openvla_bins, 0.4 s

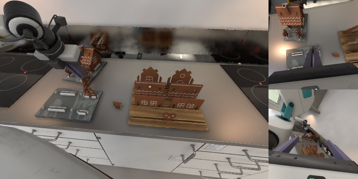R 286 54 3, -68 -46 57, 67 -71 22, 128. L -234 -67 494, 5 33 94, 100 6 -7, 7. Base. Head 25 44. Camera 455, 0 -71 -70

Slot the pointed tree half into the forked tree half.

128 128 128 128 128 128 255 128 146 146 128 128 128 16 128 128 128 128 128
